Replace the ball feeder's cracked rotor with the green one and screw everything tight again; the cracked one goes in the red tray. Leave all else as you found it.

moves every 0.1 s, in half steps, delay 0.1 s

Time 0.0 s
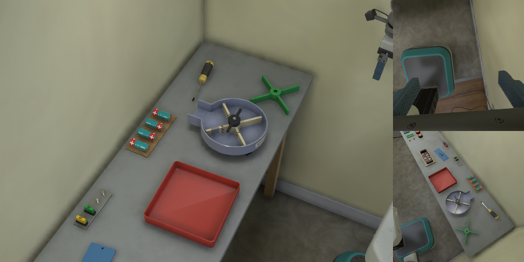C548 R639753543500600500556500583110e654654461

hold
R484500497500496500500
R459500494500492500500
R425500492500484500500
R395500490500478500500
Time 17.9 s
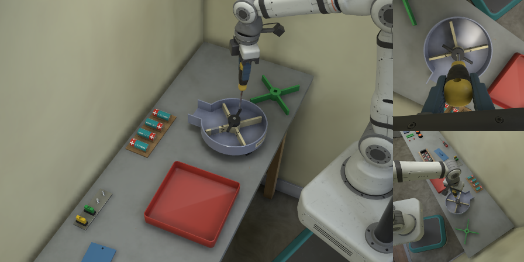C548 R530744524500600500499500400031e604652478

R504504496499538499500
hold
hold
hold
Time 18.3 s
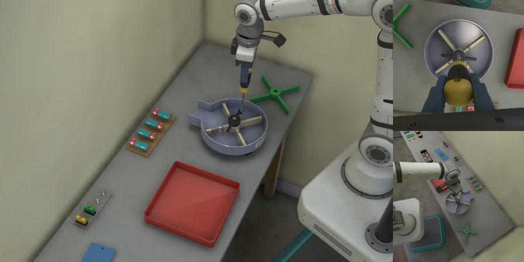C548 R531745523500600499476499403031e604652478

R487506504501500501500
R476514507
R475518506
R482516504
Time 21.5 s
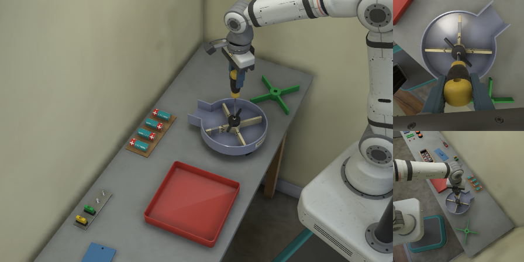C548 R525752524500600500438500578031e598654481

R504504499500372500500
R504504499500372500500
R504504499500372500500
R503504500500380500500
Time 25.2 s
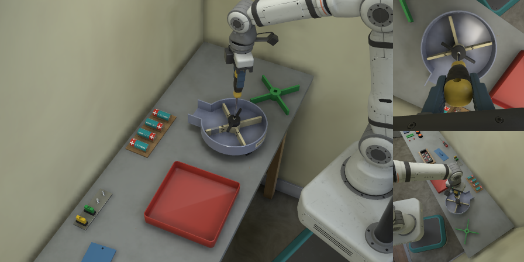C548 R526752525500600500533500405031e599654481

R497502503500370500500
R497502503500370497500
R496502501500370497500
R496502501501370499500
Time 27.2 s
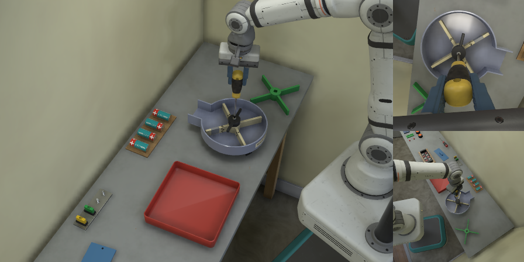C548 R526751523500600500400500491031e599654481

R501502501500466500500
R500502500
hold
hold
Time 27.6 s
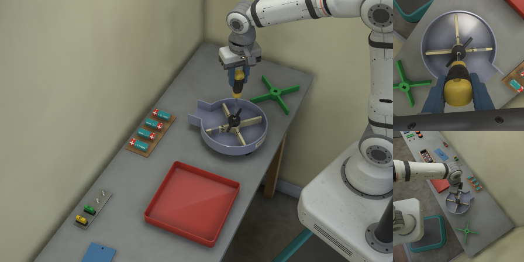C548 R526751523500600500406500467031e599654481

R500496500
R500492500500508500500
R499490499500550500500
R497494500500596500500
R496498501501622501500
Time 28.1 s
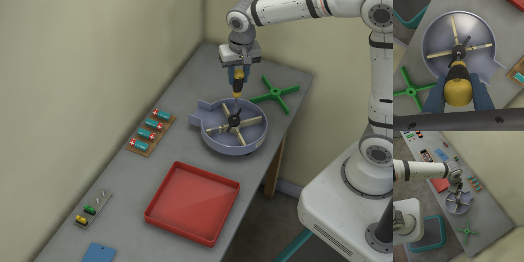C548 R525750523500600500400500499031e599654480

R496500501501628501500
R497500500500628500500
R497500500500628500500
R497500503500628500500
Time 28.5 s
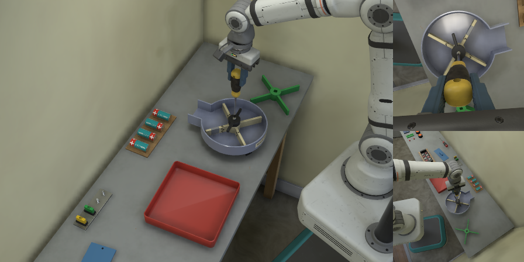C548 R525750523500600500436500577031e598654481

R499498504501630501500
R500498506501630501500
R500498506501628501500
R501500504499628501500
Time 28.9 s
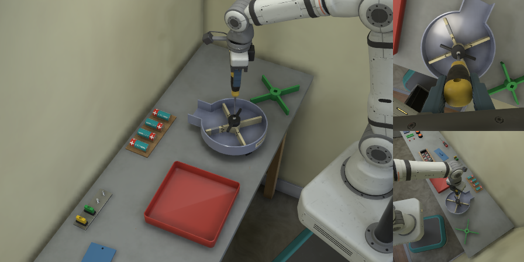C548 R524750524500600501521499598031e598654481

R503500503499628501500
R503500503500628500500
R503498503500628500500
R504498501501630501500
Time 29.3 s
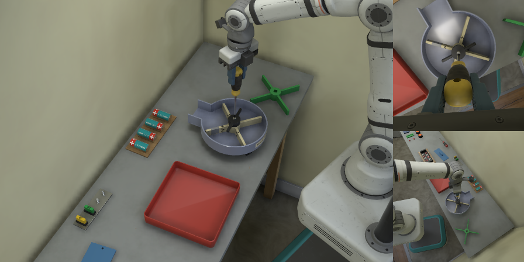C548 R525750525500600500589500545031e598654481

R506498500501630501500
R504500499501628501500
R504500499500628500500
R504500499500628500500
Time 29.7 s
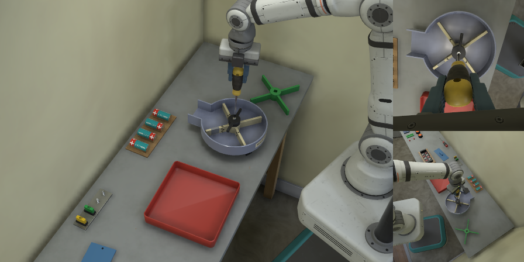C548 R526750525500600500591500459031e599654481

R503498497501630501500
R501500496501628501500
R501500496501620501500
R501506499500580500500
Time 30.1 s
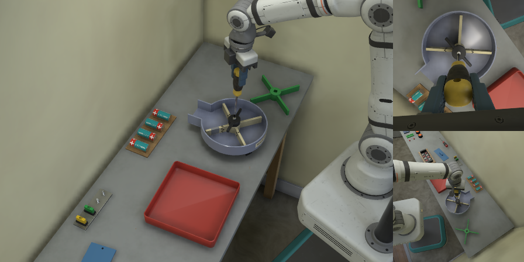C548 R526750524500600501526501404031e599654481

R501510499500526500500
R500508500500456500500
R500504503500404500500
R499502504499376499500
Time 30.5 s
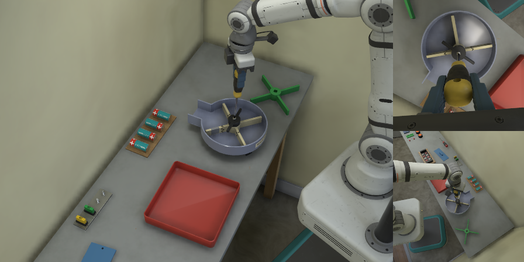C548 R526751524500600501542501409031e599654481

R497502506499372499500
R496502504499370499500
R496502501500370500500
R496502499501370499500
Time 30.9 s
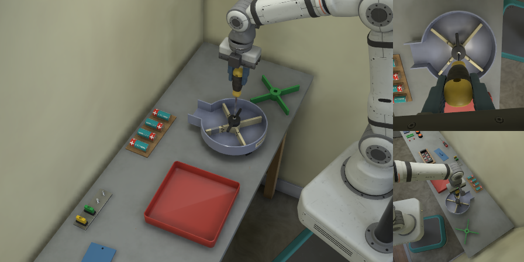C548 R526751525500600500597500476031e598654481

R496502499501370499500
R496502499500370500500
R497502500500370500500
R497502497500370500500
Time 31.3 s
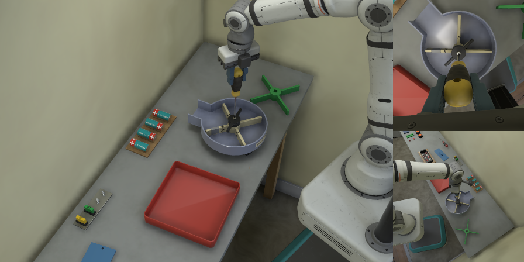C548 R525751525500600500579500561031e598654481

R497502497500370500500
R497502497500370500500
R499502496500370500500
R499502496500370500500
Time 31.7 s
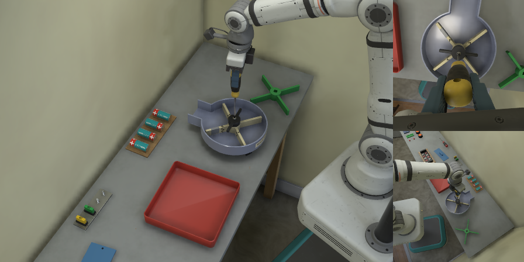C548 R525751524500600500502500600031e598654481

R501502496500370500500
R501502496500370500500
R503502497500370500500
R503502497500370500500
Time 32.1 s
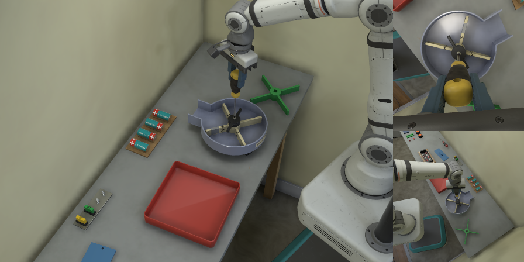C548 R525751523500600500423500564031e598654481

R504502499500370500500
R504502499500370500500
R503502500500378500500
R501502501500420500500
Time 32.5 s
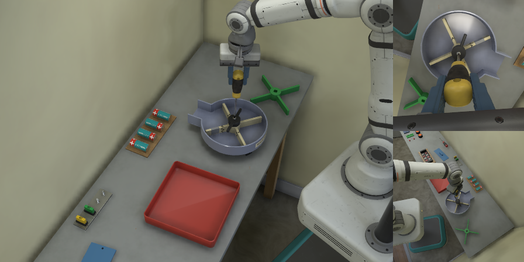C548 R526751523500600500402500482031e599654480

R500502500500466500500
R500502500
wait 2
R500496500
R500490500500508500500
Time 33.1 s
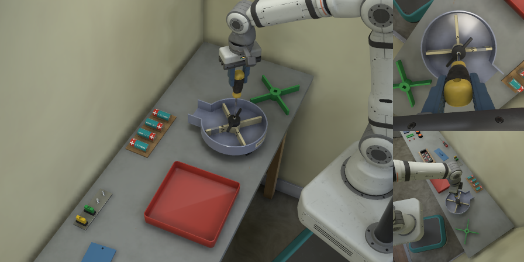C548 R526751523500600500405500467031e599654480

R499490499500550500500
R497494500500596500500
R496498501500622500500
R496500501501626501500
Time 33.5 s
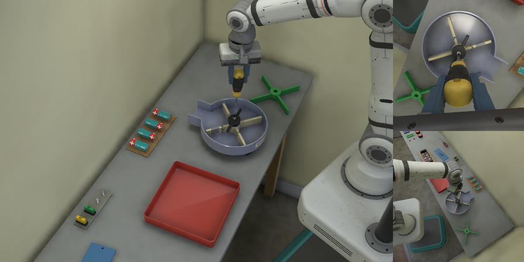C548 R525750523500600500401500510031e599654480

R497500500501628501500
R497500500501628501500
R497500503500628500500
R499500504500628500500
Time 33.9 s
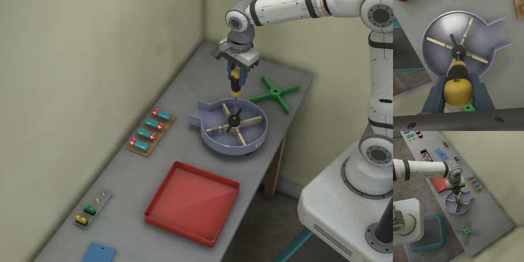C548 R525750523500600501445499584031e598654481

R499498504499630501500
R501498504501630501500
R501498504501628501500
R501500504500628500500
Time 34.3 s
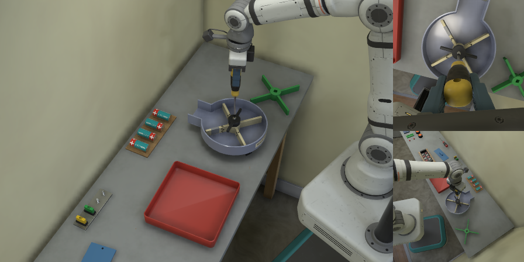C548 R525750524500600501531499595031e598654481

R503498503499628501500
R503500503501630501500
R504498501501630501500
R504498501501628501500
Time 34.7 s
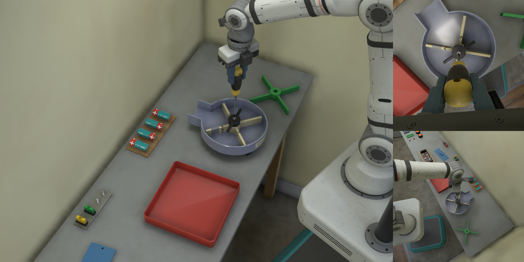C548 R525750525500600501594500535031e598654481

R506498500500628500500
R504500499500628500500
R503500497501628501500
R503500497501628501500
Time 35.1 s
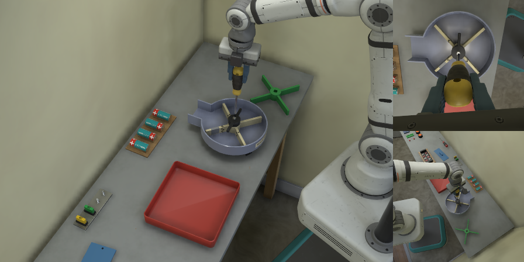C548 R526750525500600500586500449031e599654481

R504500496500630503500
R503500497499622501500
R501506499500580500500
R500510500500524500500
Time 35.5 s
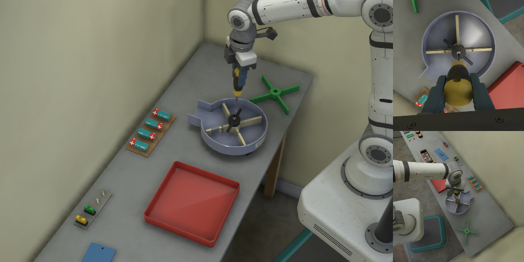C548 R526750524500600500518500402031e599654481

R500510500500456500500
R500504503500404500500
R497502503501376499500
R497502503501370499500
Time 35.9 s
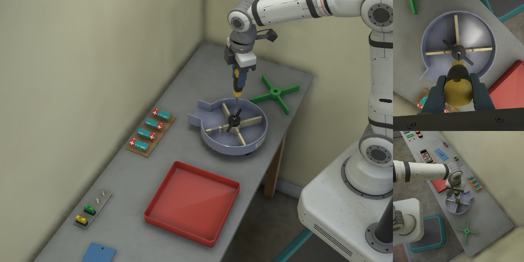C548 R526751525499600500552500414031e599654481

R497502503501370499500
R497502503499370499500
R496502501499370499500
R494502500500370497500
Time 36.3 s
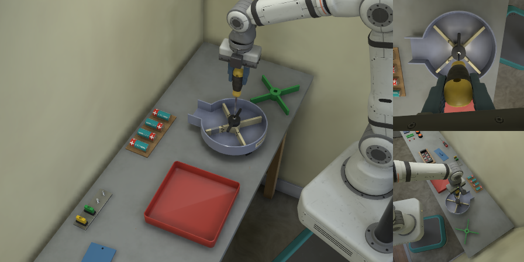C548 R526751525500600500599500487031e598654481

R496502499501370499500
R497502497500370500500
R499502499500370500500
R497502497500370500500
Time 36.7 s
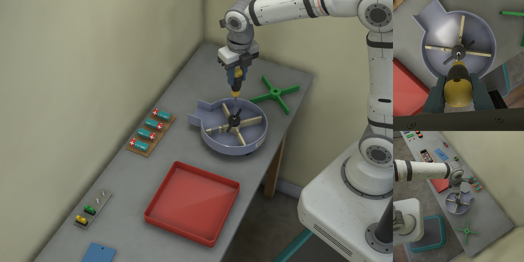C548 R525751525500600500572500570031e598654481

R497502497500370500500
R499502496500372500500
R500502497500372500500
R501502496500370500500
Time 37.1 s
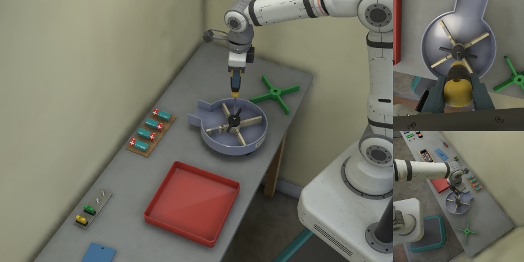C548 R525751524500600500491500600031e598654481

R501502496500370500500
R501502496500370500500
R503502497500370500500
R504502499500370500500
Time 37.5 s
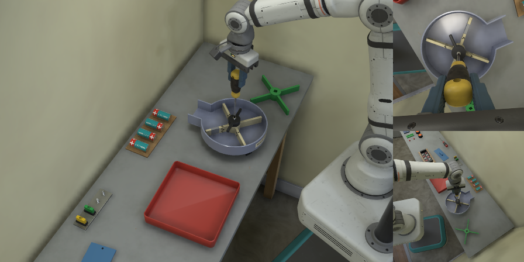C548 R525751523500600500417500555031e598654481

R504502499500370500500
R503502500500378500500
R503502500500420500500
R500502500500466500500
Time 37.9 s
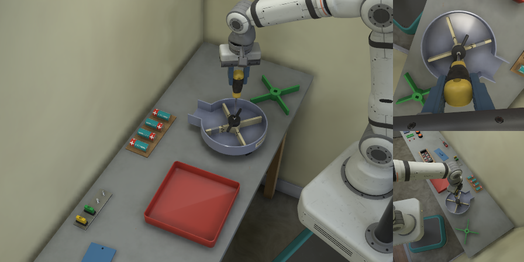C548 R526751523500600501404500473031e599654480

R500502500
hold
hold
R500496500
R500490500500508500500
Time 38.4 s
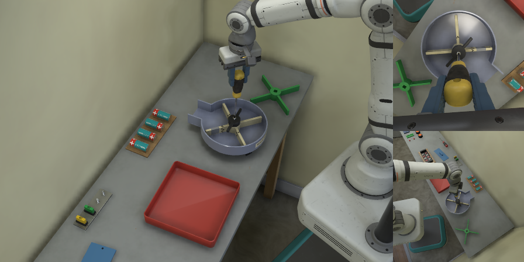C548 R526751523500600501406500467031e599654480

R500490500500550500500
R497494500500596500500
R497498500500622500500
R494500500501628501500
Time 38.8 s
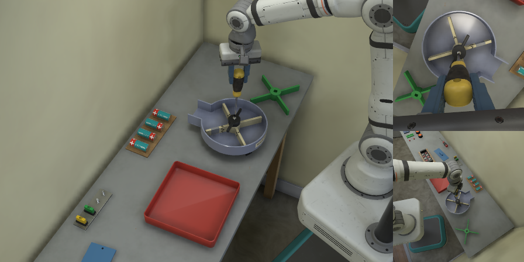C548 R525750523500600500400500510031e599654480

R497500500501628501500
R497498503501628501500
R499498504500628500500
R499500504499630501500
